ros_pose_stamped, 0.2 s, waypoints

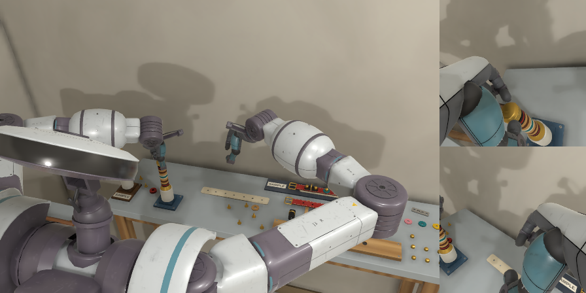R 759 -67 1095, -13 41 -90, 94 33 1, 29, tips 24 24 133, 25 93 135, 9 54 92. L 744 208 1026, 0 -2 -100, -80 -61 1, 22, tips 25 -28 134, 25 -88 135, 8 -54 93. Camera -344 -437 1934, 78 28 -57, 29 -95 -7
right_pose: {position: {x: 0.7594, y: -0.0666, z: 1.0953}, orientation: {x: -0.564, y: -0.796, z: -0.131, w: 0.177}}
right_gripper: {position: 0.0291}
right_thumb: {thumb_x: 0.0241, thumb_y: 0.0239, thumb_z: 0.1333}
right_index: {index_x: 0.0247, index_y: 0.0927, index_z: 0.1348}
right_middle: {middle_x: 0.0087, middle_y: 0.0541, middle_z: 0.0925}
left_pose: {position: {x: 0.7441, y: 0.2077, z: 1.0262}, orientation: {x: 0.896, y: -0.444, z: 0.007, w: 0.009}}
left_gripper: {position: 0.0222}
left_thumb: {thumb_x: 0.0248, thumb_y: -0.0283, thumb_z: 0.1336}
left_index: {index_x: 0.0254, index_y: -0.0880, index_z: 0.1349}
left_middle: {middle_x: 0.0080, middle_y: -0.0539, middle_z: 0.0930}

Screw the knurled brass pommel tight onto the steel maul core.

right_pose: {position: {x: 0.7597, y: -0.0668, z: 1.0948}, orientation: {x: -0.562, y: -0.797, z: -0.135, w: 0.178}}
right_thumb: {thumb_x: 0.0242, thumb_y: 0.0237, thumb_z: 0.1336}
right_middle: {middle_x: 0.0087, middle_y: 0.0542, middle_z: 0.0924}
left_pose: {position: {x: 0.7433, y: 0.2074, z: 1.0251}, orientation: {x: 0.974, y: -0.227, z: -0.001, w: 0.001}}
left_index: {index_x: 0.0251, index_y: -0.0880, index_z: 0.1347}
left_middle: {middle_x: 0.0080, middle_y: -0.0539, middle_z: 0.0931}
